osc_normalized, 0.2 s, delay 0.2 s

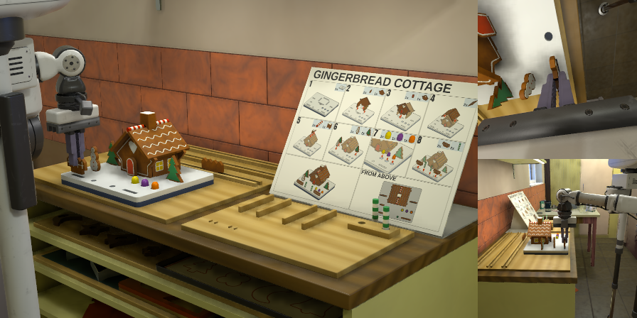R 584 188 923, 0 0 -100, -98 17 0, 6. Base. Camera -602 -1051 1360, 80 54 -26, 55 -83 -2

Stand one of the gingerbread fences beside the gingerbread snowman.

[0.000, 0.000, -0.023, 0.000, 0.000, 0.000, 1.00, 0.000, 0.000, 0.000]
